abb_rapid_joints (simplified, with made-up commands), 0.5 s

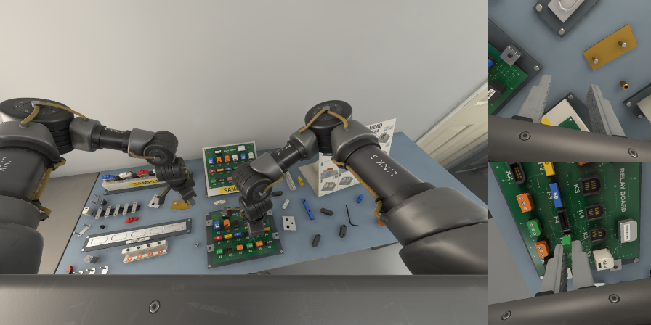R joints 83 -4 -116 119 -70 -18 110, 314 -30 109, 0 0 -100, 98 18 0, 8. L joints 88 32 -118 116 -64 -14 -56, 422 228 117, 0 -1 -100, 73 68 -1, 45. Torso joints 899. Base. Head 0 52. Camera 126 1 738, 62 0 -79, 0 -100 0
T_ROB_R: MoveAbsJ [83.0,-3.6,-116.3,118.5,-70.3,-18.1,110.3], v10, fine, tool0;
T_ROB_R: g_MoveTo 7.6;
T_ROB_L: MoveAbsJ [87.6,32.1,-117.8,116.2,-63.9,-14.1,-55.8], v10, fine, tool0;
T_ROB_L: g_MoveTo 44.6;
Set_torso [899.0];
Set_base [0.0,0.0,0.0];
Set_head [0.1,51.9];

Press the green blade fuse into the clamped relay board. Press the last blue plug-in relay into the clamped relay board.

T_ROB_R: MoveAbsJ [79.9,-6.7,-117.4,114.0,-69.7,-19.6,109.3], v60, fine, tool0;
T_ROB_R: g_MoveTo 0.0;
T_ROB_L: MoveAbsJ [89.2,54.1,-119.7,110.5,-61.3,-10.6,-64.2], v300, fine, tool0;
